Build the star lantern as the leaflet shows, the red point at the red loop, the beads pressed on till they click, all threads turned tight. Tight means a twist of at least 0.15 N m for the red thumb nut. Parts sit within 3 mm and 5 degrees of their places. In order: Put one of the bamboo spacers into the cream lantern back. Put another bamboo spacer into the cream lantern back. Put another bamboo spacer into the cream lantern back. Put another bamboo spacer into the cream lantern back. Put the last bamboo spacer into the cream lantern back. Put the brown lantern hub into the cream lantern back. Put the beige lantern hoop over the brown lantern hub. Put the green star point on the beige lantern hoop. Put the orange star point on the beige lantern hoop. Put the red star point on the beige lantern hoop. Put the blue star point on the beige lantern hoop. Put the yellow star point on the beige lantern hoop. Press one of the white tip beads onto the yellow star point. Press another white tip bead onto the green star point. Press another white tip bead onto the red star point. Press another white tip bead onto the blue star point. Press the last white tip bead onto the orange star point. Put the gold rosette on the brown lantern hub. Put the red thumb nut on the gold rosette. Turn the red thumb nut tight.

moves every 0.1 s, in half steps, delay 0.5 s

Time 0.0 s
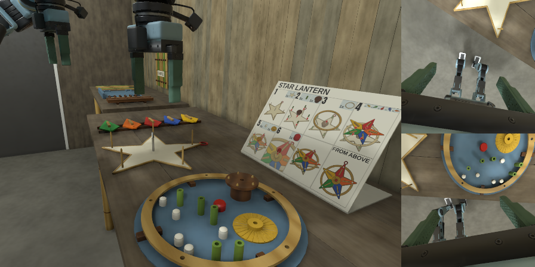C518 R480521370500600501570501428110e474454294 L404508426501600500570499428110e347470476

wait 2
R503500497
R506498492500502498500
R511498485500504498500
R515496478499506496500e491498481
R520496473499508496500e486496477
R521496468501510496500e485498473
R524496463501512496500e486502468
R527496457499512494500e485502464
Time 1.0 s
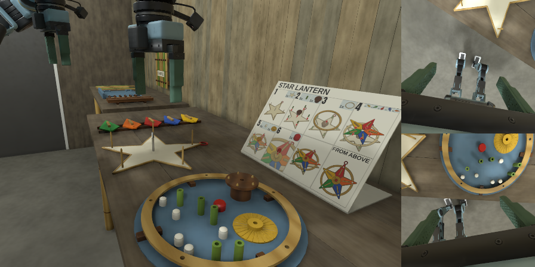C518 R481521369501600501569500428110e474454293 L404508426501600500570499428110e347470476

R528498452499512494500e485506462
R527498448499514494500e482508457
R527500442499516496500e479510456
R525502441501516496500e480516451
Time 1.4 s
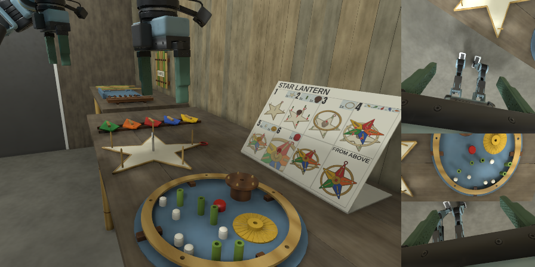C518 R485520363504600501564498423110e472454288 L404508426501600500570499428110e347470476

R522506439501516496500e480518451
R520510438500516498500e480522451
R518514438500514500500e480526451
R512518439502514500500e480532451
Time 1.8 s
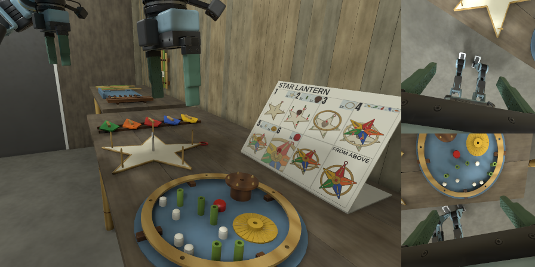C518 R491519352508600500556495417110e468455279 L404508426501600500570499428110e347470476

R509524442502514501500
R504528448503512503500
R503532454501510504500e489542462
R498536459501508504500e494548465
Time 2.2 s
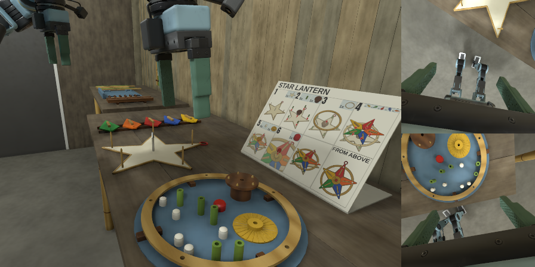C518 R496521339509600500546495411110e464459268 L404508426501600500570499428110e347470476

R496538466503506505500e496552466
R494540473503504505500e497552472
R491542481501502506500e503552479
R489544490501502506500e506554482
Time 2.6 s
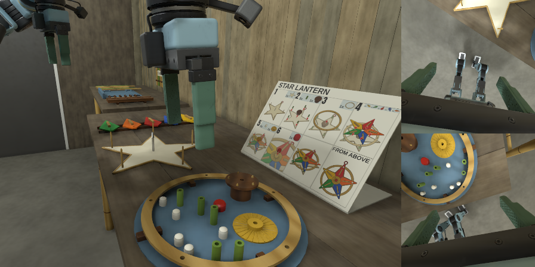C518 R498526327508600502537498407110e460467258 L404508426501600500570499428110e347470476

R488542495501500506500e509556486
R486540501501496506500e513552493
R485538508501494506500e513548495
R486536511501492504500e514544499
